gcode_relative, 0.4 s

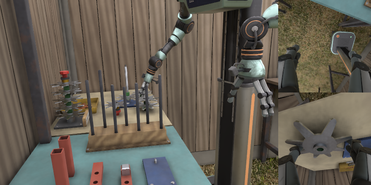R 237 -506 32, 42 -16 -90, 42 91 3, 114, tips 0 -66 146, 12 65 147, -12 65 146. L 202 363 188, 0 0 -100, 0 -100 0, 126, tips 0 75 145, 12 -74 147, -12 -74 147. Base. Camera 755 866 422, -33 -91 -25, -93 36 -5

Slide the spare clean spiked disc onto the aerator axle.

T1 G91 G1 X0.0 Y0.0 Z0.0 A0.0 B0.0 C0.0 S105.4
T1 M100 (thumb) 0.0 8.7 -0.2
T1 M100 (index) 0.0 -8.6 -0.4
T1 M100 (middle) 0.0 -9.7 -0.4
